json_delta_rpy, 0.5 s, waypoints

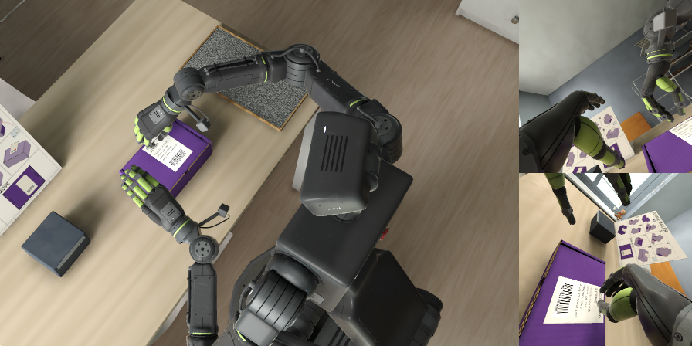R 557 -21 890, 14 -3 -99, 39 92 3, 12, tips 15 36 123, 21 62 125, 4 63 125, -13 65 121, -28 67 109. L 477 123 957, 88 -13 -45, -45 7 -89, 96, tips 15 13 122, 21 -107 123, 4 -107 124, -13 -107 121, -27 -103 103. Base. Camera -39 487 2306, 20 -37 -91, -84 -55 4

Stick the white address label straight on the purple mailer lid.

{"right": {"position": {"x": -1.2, "y": 0.0, "z": -0.3}, "rotation": {"roll": 0.4, "pitch": 0.4, "yaw": -3.0}, "grip": 0.21, "thumb": {"thumb_x": -0.4, "thumb_y": -6.3, "thumb_z": 1.3}, "index": {"index_x": 0.0, "index_y": 2.2, "index_z": 0.8}, "middle": {"middle_x": 0.0, "middle_y": 1.7, "middle_z": 0.4}, "ring": {"ring_x": 0.0, "ring_y": -0.1, "ring_z": 0.0}, "little": {"little_x": 0.1, "little_y": -0.2, "little_z": 0.0}}, "left": {"position": {"x": 3.8, "y": 9.8, "z": -0.1}, "rotation": {"roll": -0.1, "pitch": -0.2, "yaw": 0.9}, "thumb": {"thumb_x": 0.1, "thumb_y": 0.5, "thumb_z": -0.2}, "index": {"index_x": -0.1, "index_y": -0.2, "index_z": -0.1}, "middle": {"middle_x": 0.1, "middle_y": -0.2, "middle_z": -0.1}, "ring": {"ring_x": 0.1, "ring_y": -0.4, "ring_z": -0.2}, "little": {"little_x": -0.6, "little_y": -2.4, "little_z": -1.6}}, "base": {"forward": -0.1, "left": -0.1, "turn_left": 0.0}}
